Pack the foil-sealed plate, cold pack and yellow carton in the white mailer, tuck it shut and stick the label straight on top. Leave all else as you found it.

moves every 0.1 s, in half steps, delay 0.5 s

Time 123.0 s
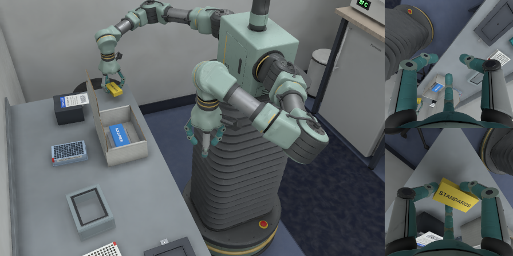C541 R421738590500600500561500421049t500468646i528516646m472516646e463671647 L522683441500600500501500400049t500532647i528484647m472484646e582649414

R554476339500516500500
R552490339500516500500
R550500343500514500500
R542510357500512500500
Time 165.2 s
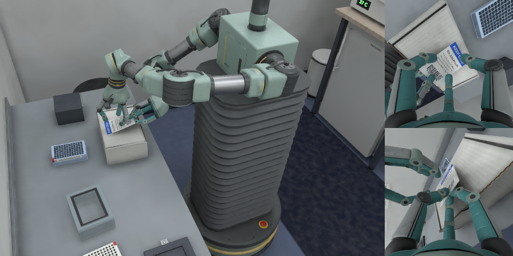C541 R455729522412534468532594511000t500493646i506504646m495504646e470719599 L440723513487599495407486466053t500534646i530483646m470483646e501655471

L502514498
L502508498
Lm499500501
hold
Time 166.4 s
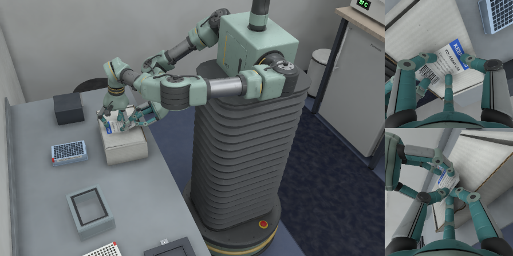C541 R455730522412535468533594511000t500492647i506505647m494505646e470719599 L440730516490599497406490466053t500534646i530482646m471483646e500661474

R504494500500500496500i508502500m492502500
R508494502502498494500t500494500i508501500m491501501
R516492504504498490500i506500500m492501501 L502504498500500500500m499500500
R524492504506500486500i504500500m492500501 L502504498500500498500i500501500
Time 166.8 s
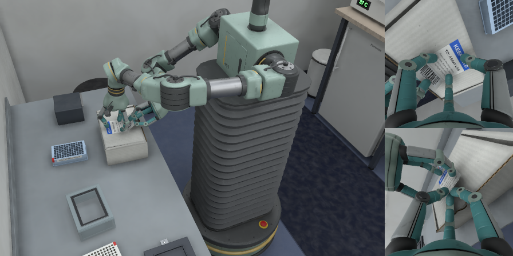C541 R455730522412536468533593512004t500491647i508507647m493507646e470719599 L440731516491600497406490466052t500534646i529483647m470483647e500661474

R530490508506500482500i500499500m497500500
R526488516506498480500i498500500m501499500 L502504498500500498500
R518484526508492480500m503499500 L502504498502500498500
R499476542508484480500 L502504498502500496500i501501500
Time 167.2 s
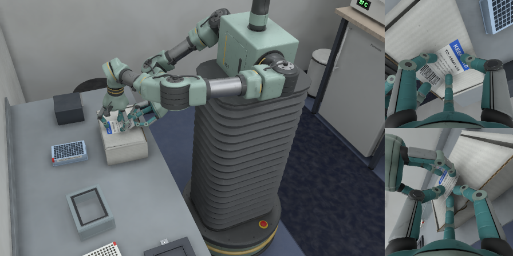C541 R455729523413538468536592513019t500483647i516509647m486509646e470719599 L440731516492600497406492466053t500534646i529483647m470483647e500661475

R479470560510478482500t500497500i502501500m499501500 L502504498502500494500
R453464573512472480500i502501500 L502504500502500492500
R433464585514470478500t500496500i504502500m496503500 L500504500502500492500m500499500
R417460589514468476500t500496500 L502504500502500492500
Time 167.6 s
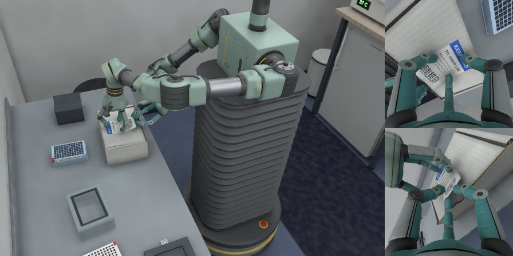C541 R460728525418549469545587517020t500483646i516509647m484509647e475725599 L440731516493600498406493466053t500534646i529483647m470483647e500661475

R409458589514466476500t500496500i504502500m496502500 Li501500500
R407458587514466476500t500496500i504502500m496502500e516388660 Li501500500
R411458583514466476500t500496500i504502500m496502500 L504504498t500501501
R425464569510472482500t500496500i504502500m496503500 Li499500500m501501500
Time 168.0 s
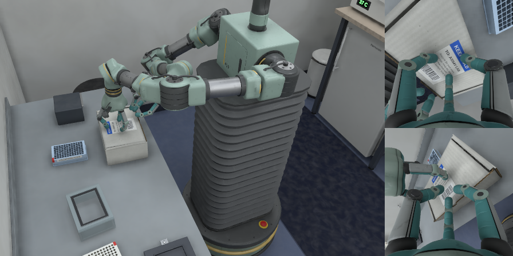C541 R455725533427558463551582528023t500480646i517510647m483509647e468716609 L440731516497600499406497466052t500534646i529483646m470483647e499662476

R445470549506478486500i503502500 Lt500497500i494503499m505503499
R470482528 Lt500494499i490506497m510506497
Lt500493498i490505497
Lt500502501i504497501m496498501
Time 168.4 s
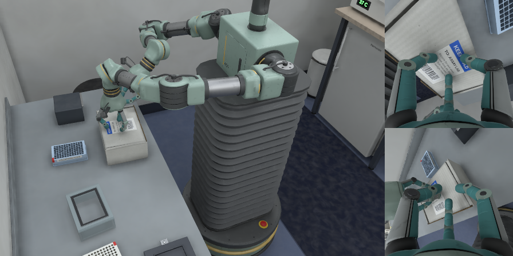C541 R438719550445572457555569547034t500475646i521512647m478512647e465690643 L439731516499600500406499466053t500534646i530483646m470483646e499663478

hold
Lt500507502
Lt500507503i504498501
Li503499501m497498501
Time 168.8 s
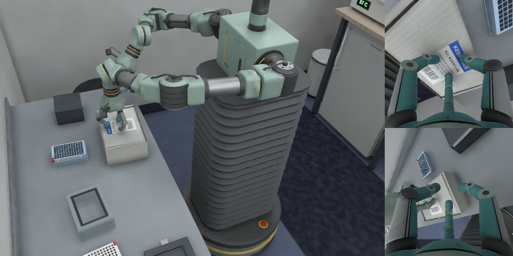C541 R431716556454576454554565553040t500472646i524514647m476514647e467684650 L439731515499600500406499466041t500532645i523487645m476486645e499663478

R500498498 Lt500507503i503499501
R500502496 Li501499500m499499500
R500502496 Lt500508502
hold
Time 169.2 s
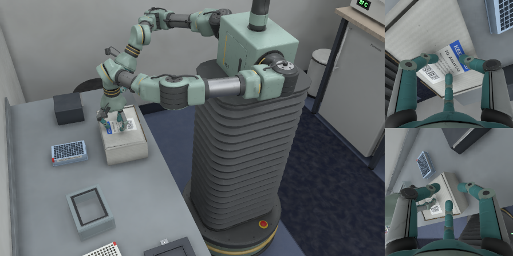C541 R431716556454576454554565554040t500472646i524514647m476514647e467684651 L439731516499600500406499466049t500531646i528484646m472484646e499663478

Lt500509502m501500500
Lt500509502
Lt500510502i500501500
hold
L506500498500500500500
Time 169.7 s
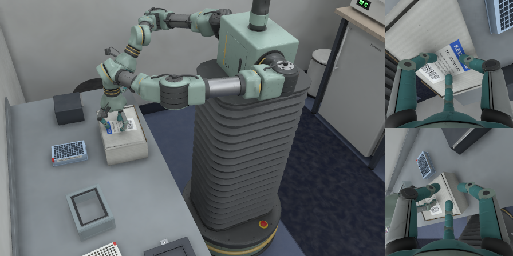C541 R431716556454576454554565554040t500472646i524514647m476514647e467684651 L440731516499600500406499466052t500532646i530482647m470482647e499663478

L512488500498500504500t500509502
L522482504498500506500e506480482
L534488508e510478476
L540498511t500495499
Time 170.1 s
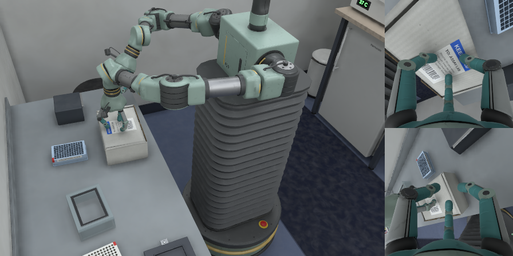C541 R431716556454576454554565554040t500472646i524514647m476514647e467684651 L440731516499600500406499466052t500533646i530483647m471482647e499663478

L532510506t500493498
L518514504
Lt500497499
L506502502500500500500
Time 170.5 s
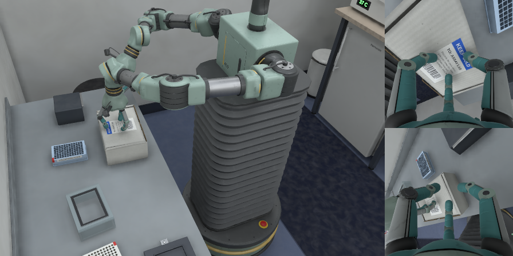C541 R431716556454576454554564554040t500472646i524514647m476514647e467684651 L441730516497600499406497466058t500542648i530483647m471482647e499661476

L512488502m499500500
L522482506i499499500
L534486508
L538498511
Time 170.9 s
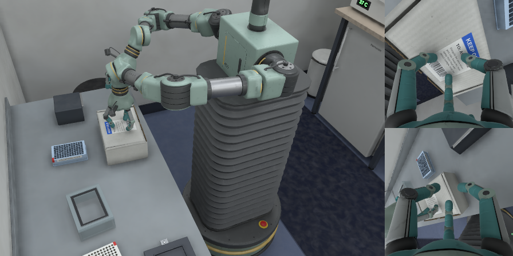C541 R431716556454576454554565554040t500472646i524514647m476514647e467684651 L445731517496600499406496466053t500535647i530483646m471483646e500659473

L530512506
L518516504
hold
hold
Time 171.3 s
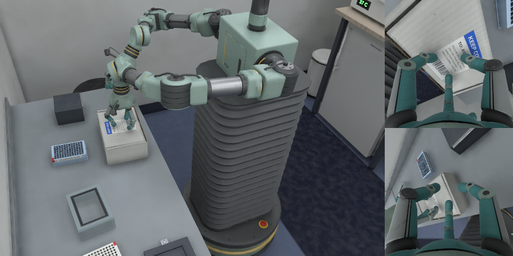C541 R431716556454576454554565554040t500472646i524514647m476514647e467684651 L447730519496600499406496466053t500535647i530483646m470483646e501658472

hold
L502494500t500502500i503498501m497498501
L502484498t500504500i505497501m495496501
L504462494t500505500i507496501m493496501
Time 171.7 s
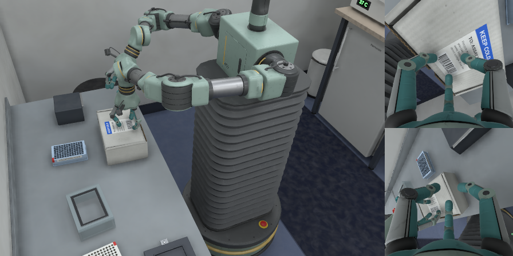C541 R431716556454576454554565554040t500472646i524514647m476514647e467684651 L451731520496600498406496466053t500535647i530483646m470483646e501658471

L508442484i504498500m496497500
L517432462t500504500i504498500m496498500
L527434436t500504500
L535438410t500505500i504497500m496498500
L542444391i503498500
L546446383t500505500i504497500m496498500
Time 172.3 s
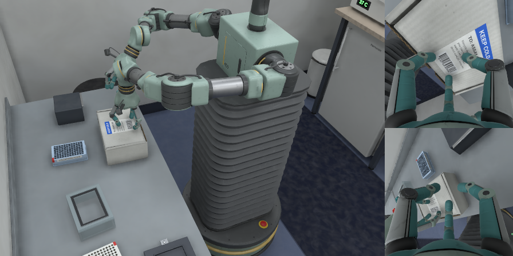C541 R431716556454576454554564554040t500472646i524514647m476514647e467684651 L451730520496600499406496466061t500538647i534481647m466480647e502657470

L548448379e567466411
L548450385e569470417
L544454391
L535462414
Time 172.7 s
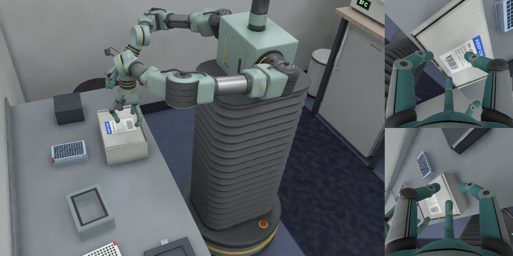C541 R431716556454576454554565554040t500472646i524514647m476514647e467684651 L454720511496600498406495466070t500543647i537479647m463478647e506650462

L525472438
L514484466
L508492484
hold
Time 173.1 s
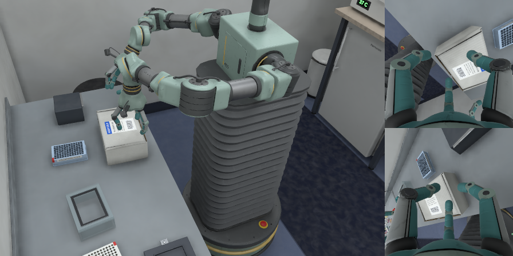C541 R431716556454576454554565554040t500472646i524514647m476514647e467684651 L462710490496600499406495466079t500548647i541476647m459477647e520643444

hold
hold
hold
hold
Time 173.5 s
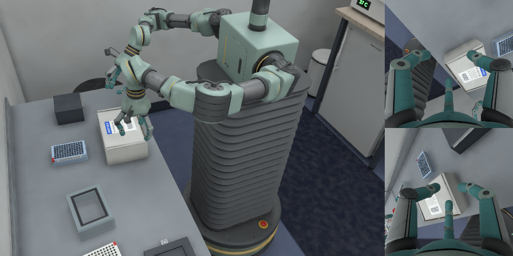C541 R431716556454576454554565554040t500472646i524514647m476514647e467684651 L466707481496600499406496466079t500548647i541476647m459477647e525642440

hold
hold
hold
hold
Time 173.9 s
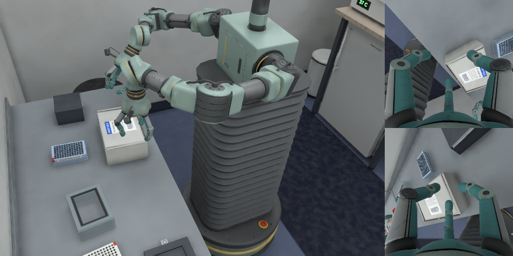C541 R431716556454576454554565554040t500472646i524514647m476514647e467684651 L466706480496600499406496466079t500548647i541476647m459477647e525642439

hold
hold
hold
hold
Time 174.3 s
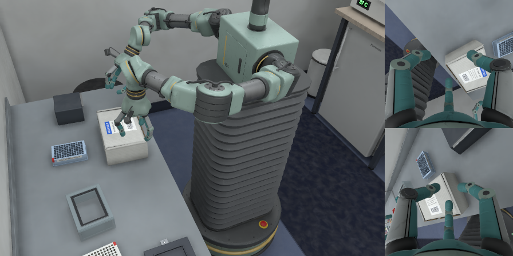C541 R431716556454576454554565554040t500472646i524514647m476514647e467684651 L466706480496600499406496466079t500548647i541476647m459477647e525642439

done
